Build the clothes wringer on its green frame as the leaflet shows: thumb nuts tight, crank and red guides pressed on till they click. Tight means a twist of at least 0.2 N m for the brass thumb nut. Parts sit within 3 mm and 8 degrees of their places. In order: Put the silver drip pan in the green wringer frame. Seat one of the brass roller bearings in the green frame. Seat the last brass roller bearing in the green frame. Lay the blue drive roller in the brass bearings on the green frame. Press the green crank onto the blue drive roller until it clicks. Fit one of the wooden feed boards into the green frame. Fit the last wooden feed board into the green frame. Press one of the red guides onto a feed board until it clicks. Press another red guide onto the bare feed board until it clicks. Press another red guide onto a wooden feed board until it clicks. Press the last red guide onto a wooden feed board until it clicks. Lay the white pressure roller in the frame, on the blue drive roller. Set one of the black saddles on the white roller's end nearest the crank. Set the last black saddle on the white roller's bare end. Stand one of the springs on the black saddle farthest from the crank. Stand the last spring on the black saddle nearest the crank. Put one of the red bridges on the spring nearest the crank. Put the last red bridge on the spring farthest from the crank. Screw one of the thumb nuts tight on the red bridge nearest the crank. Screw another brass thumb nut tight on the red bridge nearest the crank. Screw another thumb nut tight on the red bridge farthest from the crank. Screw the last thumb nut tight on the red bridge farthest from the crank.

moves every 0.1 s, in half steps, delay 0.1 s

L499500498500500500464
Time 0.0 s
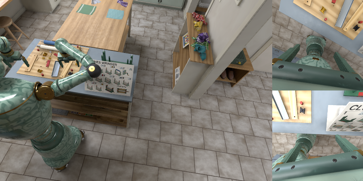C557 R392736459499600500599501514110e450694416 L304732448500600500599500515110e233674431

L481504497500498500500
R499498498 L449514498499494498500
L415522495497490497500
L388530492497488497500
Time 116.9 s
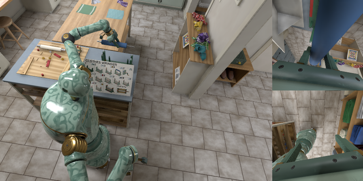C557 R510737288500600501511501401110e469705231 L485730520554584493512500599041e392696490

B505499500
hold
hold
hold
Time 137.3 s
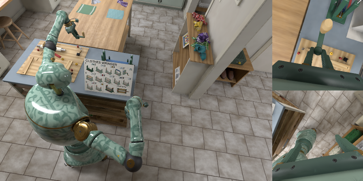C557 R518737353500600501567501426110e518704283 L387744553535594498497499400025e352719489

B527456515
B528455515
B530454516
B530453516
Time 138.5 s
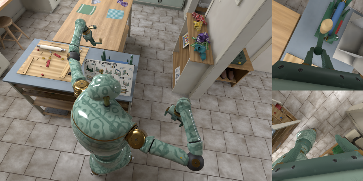C557 R587737355500600501577501437110e598704285 L429743533535594503511499401025e403719465

B534447518
B533447518
B533448518
B533448518
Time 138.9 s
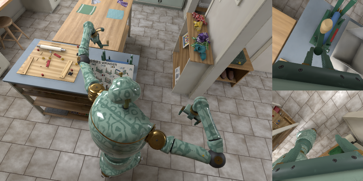C557 R616737358500600501581501441110e635704290 L447744527534594505517499401025e428719456

B533448517
B533448517
B532449517
B531450517
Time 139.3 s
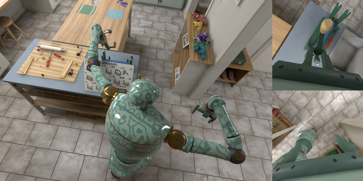C557 R638737362500600501584501445110e656704294 L462743523534594507522499402025e443719452

B531451517
B531453516
B530454516
B528455516
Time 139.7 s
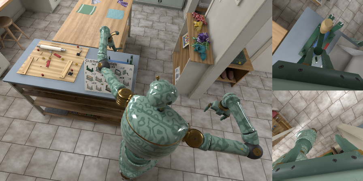C557 R661737367500600501586501449110e683704300 L477743520534594509526499404025e462719448

B527456515
B527458514
B526459514
B524461513
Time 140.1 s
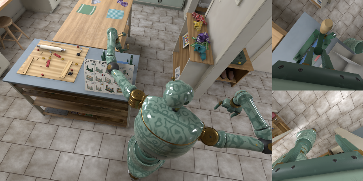C557 R684737374499600501589501454110e712704309 L493743517533594510531500405025e484719444

B523463512
B522466512
B521467511
B519469510
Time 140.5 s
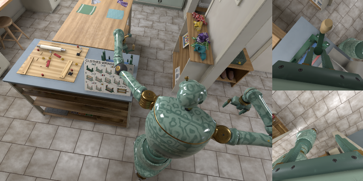C557 R699737379499600501590501456110e726704314 L503743515533594511534500406025e494719442

B517472510
B516474509
B515476508
B514479507
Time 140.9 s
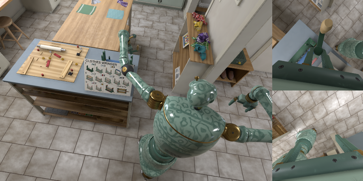C557 R712737383499600501591501459110e741704319 L512743514532594512537499407025e506719441

B512481506
B510483506
B508486505
B507489504
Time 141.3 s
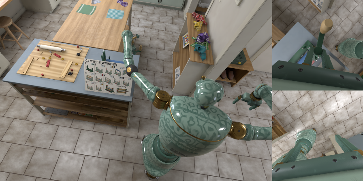C557 R721738387499600501592501461110e751705323 L519744514532594513539499408025e514719440

B505492503
B504494502
hold
hold
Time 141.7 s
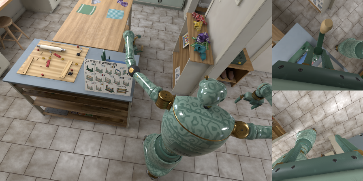C557 R725737389499600501592501462110e756705325 L521744514532594513540499408025e517719440

hold
hold
hold
hold
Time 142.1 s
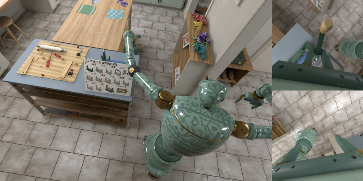C557 R725737389499600501592501462110e756704325 L522743514532594513540499408025e517719440

L503508499502502508500
L506518499503504518500
L508526498502508527500
L513530499501508532500
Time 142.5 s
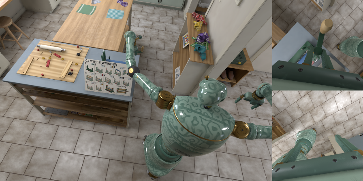C557 R725737389499600501592501462110e756704325 L522746514524596514538504407025e516721439

L513534499502508534500
L511534497501510536500
L511532497499510535500
L511532497499510535500
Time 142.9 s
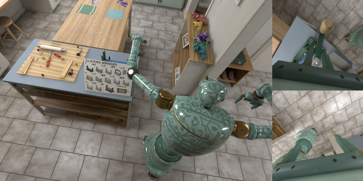C557 R725737389499600501592501462110e756704325 L525753513499599514529513405025e516725438

L512532500499508535500
L512530500498508534500
L511530497498510534500
L511530497498510534500
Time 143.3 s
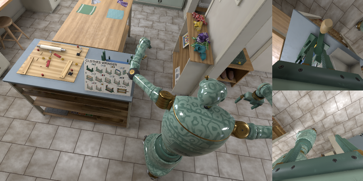C557 R725737389499600501592501462110e756704325 L527760513475596513518518403025e518728440

L511530497497508536500
L510530499497506536500
L512530500497508536500
L511530497495508535500
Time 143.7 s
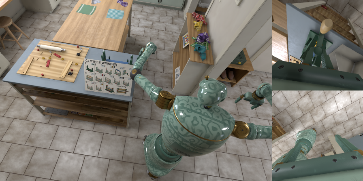C557 R725737389499600501592501462110e756704325 L529766513454588513509519402025e522731442

L511530497492506535500
L510528499492506535500
L510528499494506536500
L511528497494506536500
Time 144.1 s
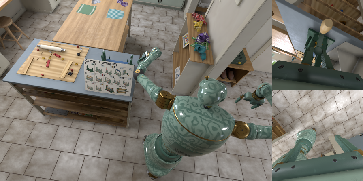C557 R725737389499600501592501462110e756704325 L531773513431572512498515401025e530737446

L510530499492506535500
L510530499492504535500
L506528499492504535500
L500526500492504532500
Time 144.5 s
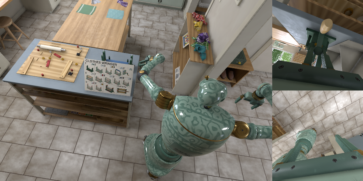C557 R725737389499600501592501462110e756704325 L533780513415552512491507401025e539743448

L497522501492504528500
L496516500495502523500
L488508500496502514500
L482502503
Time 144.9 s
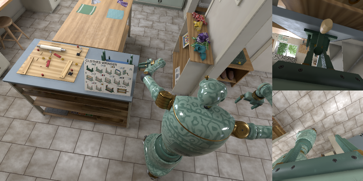C557 R725737389499600501592501462110e756704325 L533784513407535511488500401025e544746449

L485498502
hold
hold
hold
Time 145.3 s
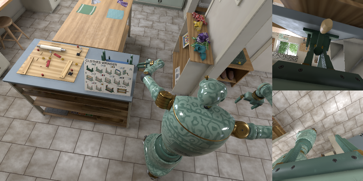C557 R725737389499600501592501462110e756704325 L530784513407534511488499401025e543746449

hold
hold
L501500498
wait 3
L492496495
L485492490
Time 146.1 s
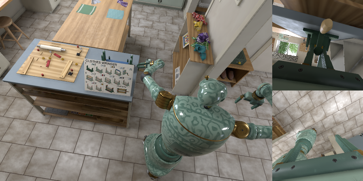C557 R725737389499600501592501462110e756704325 L530784513407534511488499401025e543746448

L482494491
L488498497
L494500499
hold
